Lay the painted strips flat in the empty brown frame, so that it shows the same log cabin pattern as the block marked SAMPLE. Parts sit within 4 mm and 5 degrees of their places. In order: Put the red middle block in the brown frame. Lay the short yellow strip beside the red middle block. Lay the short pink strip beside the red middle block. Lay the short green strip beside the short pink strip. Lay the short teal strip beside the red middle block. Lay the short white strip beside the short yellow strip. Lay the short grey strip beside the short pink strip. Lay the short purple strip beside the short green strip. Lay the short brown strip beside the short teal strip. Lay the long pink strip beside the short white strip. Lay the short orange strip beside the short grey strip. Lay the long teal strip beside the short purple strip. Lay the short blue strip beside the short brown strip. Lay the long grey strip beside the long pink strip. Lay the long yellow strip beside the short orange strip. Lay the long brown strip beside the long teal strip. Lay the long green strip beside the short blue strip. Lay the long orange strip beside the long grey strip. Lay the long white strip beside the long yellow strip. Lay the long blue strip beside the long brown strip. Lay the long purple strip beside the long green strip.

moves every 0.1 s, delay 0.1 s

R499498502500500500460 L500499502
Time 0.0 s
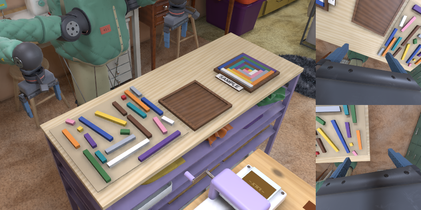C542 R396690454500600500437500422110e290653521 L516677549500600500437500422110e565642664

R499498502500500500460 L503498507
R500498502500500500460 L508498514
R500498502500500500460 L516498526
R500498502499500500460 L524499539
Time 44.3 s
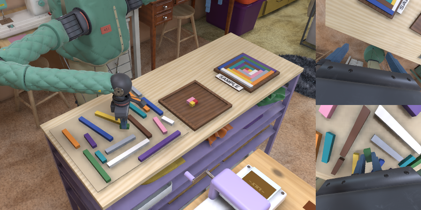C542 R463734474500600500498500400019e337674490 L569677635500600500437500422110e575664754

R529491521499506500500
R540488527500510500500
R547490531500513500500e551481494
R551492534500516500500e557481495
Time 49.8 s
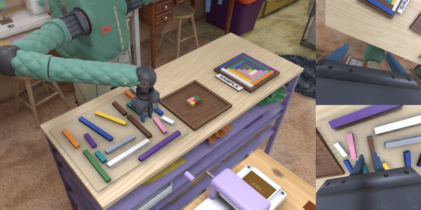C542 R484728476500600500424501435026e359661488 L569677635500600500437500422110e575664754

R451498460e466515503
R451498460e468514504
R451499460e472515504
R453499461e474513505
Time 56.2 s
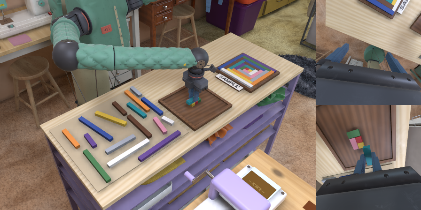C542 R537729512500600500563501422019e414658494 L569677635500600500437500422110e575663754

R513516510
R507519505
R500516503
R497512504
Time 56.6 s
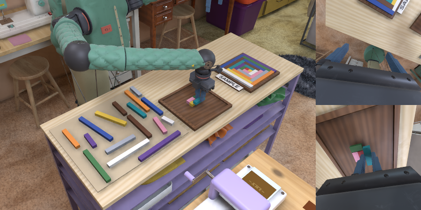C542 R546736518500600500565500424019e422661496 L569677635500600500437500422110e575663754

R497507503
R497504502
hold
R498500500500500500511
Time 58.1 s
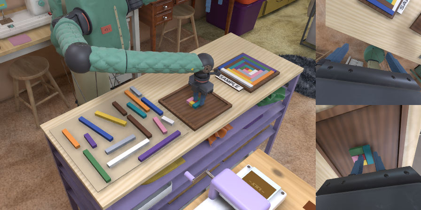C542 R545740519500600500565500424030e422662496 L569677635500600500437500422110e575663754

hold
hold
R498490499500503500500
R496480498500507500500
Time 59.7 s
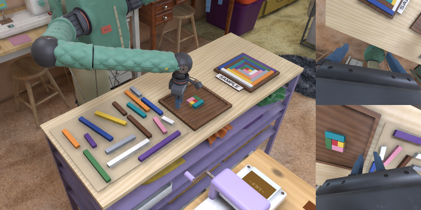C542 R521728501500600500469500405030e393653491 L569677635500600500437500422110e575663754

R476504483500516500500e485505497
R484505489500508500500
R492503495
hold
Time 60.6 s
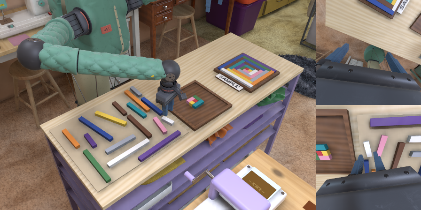C542 R508730491500600500440500420030e383654489 L569677635500600500437500422110e575663754

R499520500
R499523500
R499518501e511506499
R499513501e510505499
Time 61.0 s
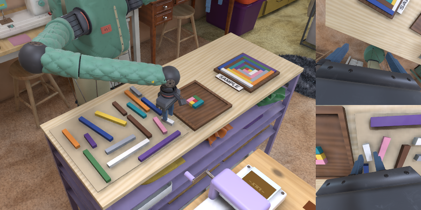C542 R509737491500600500440500420030e383657488 L569677635500600500437500422110e575663754

R499508501500500500500
R499505500
R499502500
hold
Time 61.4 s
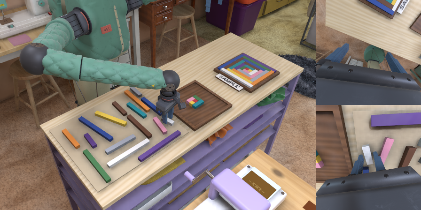C542 R509743491500600500440500420030e384659488 L569677635500600500437500422110e575663754

R499498501500500500485
hold
hold
R499499500
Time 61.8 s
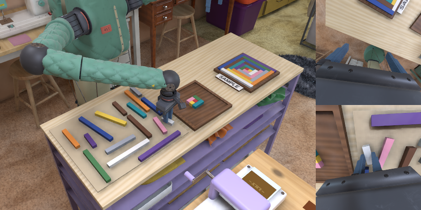C542 R509742492500600500440500420019e384659488 L569677635500600500437500422110e575663754

R499497500
R499490500
R499482500
R499478501
R499480501e506493503
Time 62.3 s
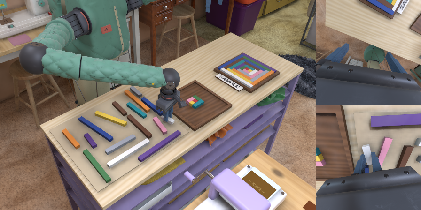C542 R509739491500600500440500420019e384658488 L569677635500600500437500422110e575663754

R499486501
hold
R499499500
hold
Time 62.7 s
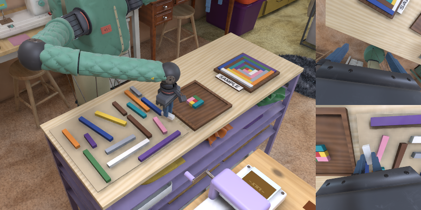C542 R509733492500600500440500420019e383655489 L569677635500600500437500422110e575664754

hold
hold
R505495507500501500500
R514491515500503500500
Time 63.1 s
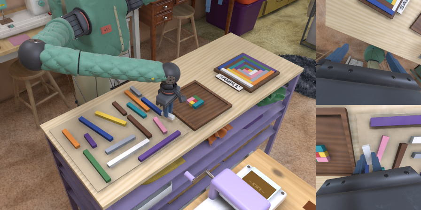C542 R509733492500600500440500420019e383655489 L569677635500600500437500422110e575664754

R526489526500506500500
R534489534500510500500e543489509
R536492536500511500500e546488511
R533496533500510500500e543493510
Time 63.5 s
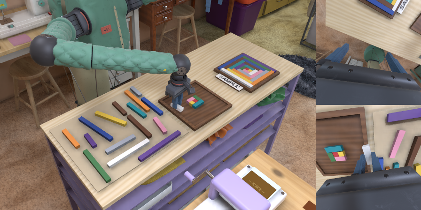C542 R521730503499600500432500427019e394651492 L569677635500600500437500422110e575664754

R526503527500507499500e536501507
R519509520500505499500e529505505
R511515512500503499500e523508503
R506519506500502500500
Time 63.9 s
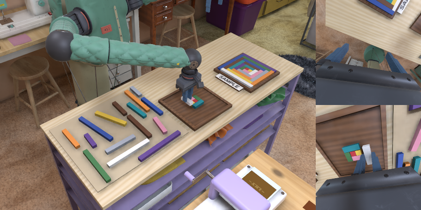C542 R531732514500600500425500434019e407649495 L569677635500600500437500422110e575663754

R503517504
R502512503
R501507502500500499500
R500504501
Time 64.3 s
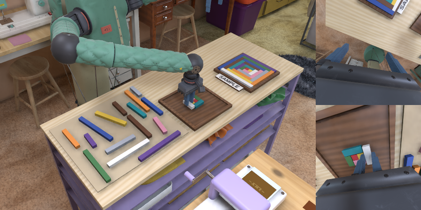C542 R533740516500600500424500435019e412652496 L569677635500600500437500422110e575663754

R499501500
R499500500500500500510
hold
hold
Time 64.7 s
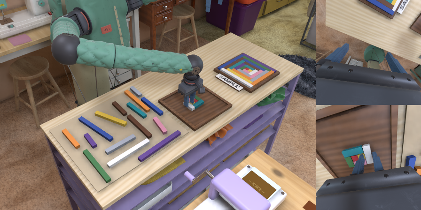C542 R534741516500600500424500435029e412652495 L569677635500600500437500422110e575663754

hold
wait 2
R498489500
R494478502e500494502
R480470508e487487501
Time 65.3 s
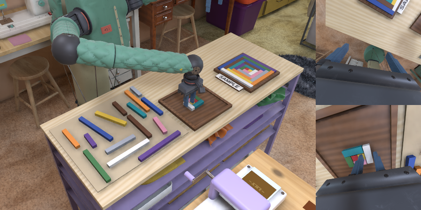C542 R533740516500600500424500435029e412652495 L569677635500600500437500422110e575663754

R464468515500501500500e473486499
R451479520e463492496
R442492524500501500500e458498494
R438498526e455501494
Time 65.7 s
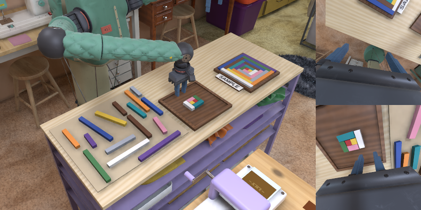C542 R520728522500600500423500436029e398645495 L569677636500600500437500422110e575663754

R438499526501501501500e455503495
R437500526501501501500e454505496
R439500526e455507497
R442500525500501500500e457509498
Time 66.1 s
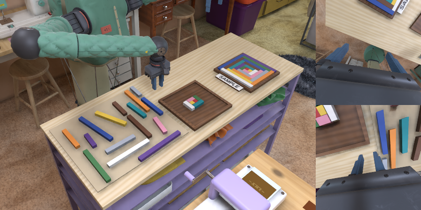C542 R494728532500600500422500437029e376645493 L569677635500600500437500422110e575664754

R448501522e462511499
R463504515501501501500e476508500
R477507510e489507499
R490505505
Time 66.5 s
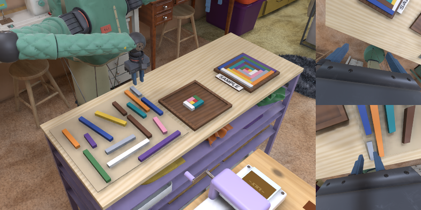C542 R472729541501600500422501438029e358649492 L569677635500600500437500422110e575664754

hold
hold
hold
hold
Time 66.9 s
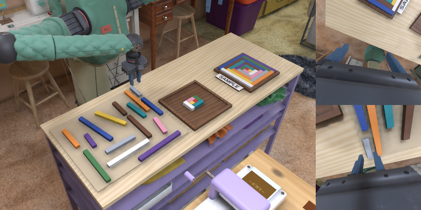C542 R470730542500600500421500438029e356650492 L569677635500600500437500422110e575663754

hold
hold
R500499501
hold
hold
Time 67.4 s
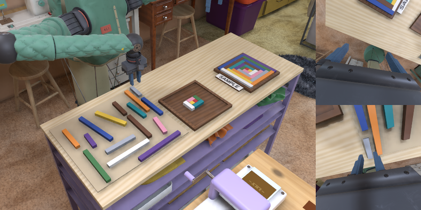C542 R470730542500600500421500438029e357650492 L569677635500600500437500422110e575663754

hold
R499510501
R499520501
R499523500
R499519500
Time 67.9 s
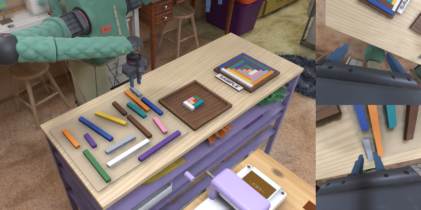C542 R470735542500600500421500438029e358652491 L569677635500600500437500422110e575663754

R499514501
R499508501
R499505500e506499500
R499502500e505498500
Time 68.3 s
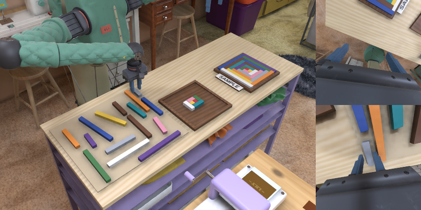C542 R470742542500600500421500438029e359655490 L569677635500600500437500422110e575663754

hold
R499499501500500500486
hold
hold
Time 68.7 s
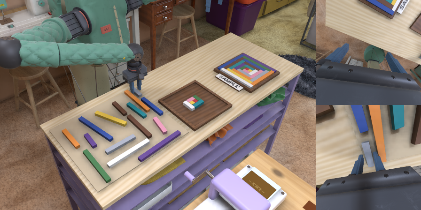C542 R470743542500600500421500438029e360654490 L569677635500600500437500422110e575663754

hold
R499497500
R499490500
R499482501
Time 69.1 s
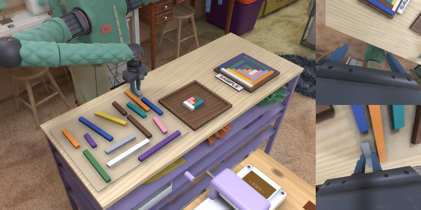C542 R470742542500600500421500438019e360654490 L569677635500600500437500422110e575663754

R499478501
R499479500
R500487500
hold
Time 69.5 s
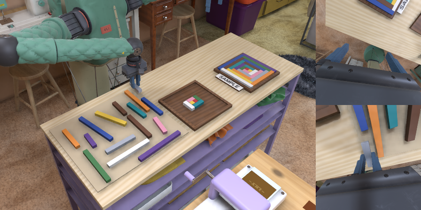C542 R470735542500600500421500438019e357652491 L569677635500600500437500422110e575663754

hold
hold
R507496499500496500500
R517494496500492500500e521493500
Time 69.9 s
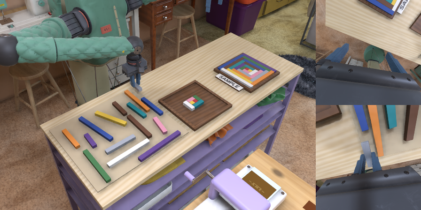C542 R470734542500600500421500438019e358652491 L569677635500600500437500422110e575663754

R528492494499484500500e531491500
R535491493499477499500e536494499
R536492493500473500500e537498498
R532493493500472500500e534500499
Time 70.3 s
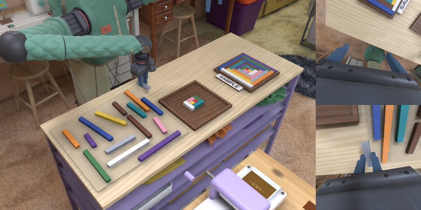C542 R479731540500600500434500425019e368648491 L569677635500600500437500422110e575663754

R530496493500471499500e532502499
R530496494500472499500
R528498494500473499500
R529498494500472499500
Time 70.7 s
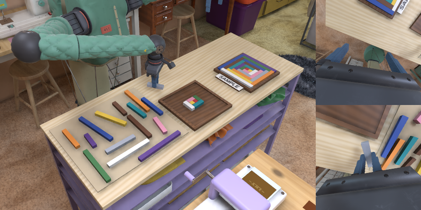C542 R496729537500600500475500403019e380648491 L569677635500600500437500422110e575663754

R529499494500471500500e532505501
R529499493500472500500
R531499493500472499500
R531499493500472499500
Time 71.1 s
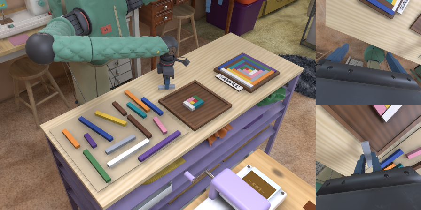C542 R509729534499600500518501402019e392650492 L569677635500600500437500422110e575664754

R533499493499473499500e535506504
R534500492499475499500
R530503493500481499500
R523510495500487500500
